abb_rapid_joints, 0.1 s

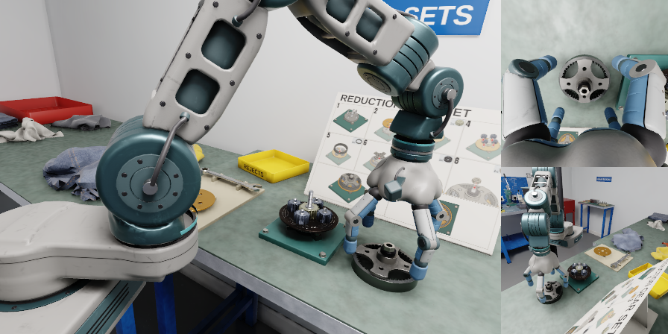R joints 80 -17 22 103 0 55 -84, 263 -511 62, 0 0 -100, 93 35 0, 129, tips 0 -74 157, 74 0 158, 0 74 158, -74 0 158. Torso joints 578. Base. Camera -241 -349 371, 92 17 -36, 20 -98 4
MoveAbsJ [80.1,-16.6,22.4,102.7,-0.1,54.8,-84.1], vmax, fine, tool0;
g_MoveTo 128.6;
Set_thumb [0.0,-73.7,157.4];
Set_index [73.6,0.0,157.9];
Set_middle [0.0,73.9,157.6];
Set_ring [-73.9,0.0,157.6];
Set_torso [578.5];
Set_base [0.0,0.0,0.0];

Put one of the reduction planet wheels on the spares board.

MoveAbsJ [79.7,-16.2,20.4,100.9,-0.1,58.8,-84.2], vmax, fine, tool0;
g_MoveTo 128.1;
Set_thumb [0.0,-74.2,157.5];
Set_index [74.5,0.0,157.8];
Set_middle [0.0,73.6,157.6];
Set_ring [-73.6,0.0,157.6];
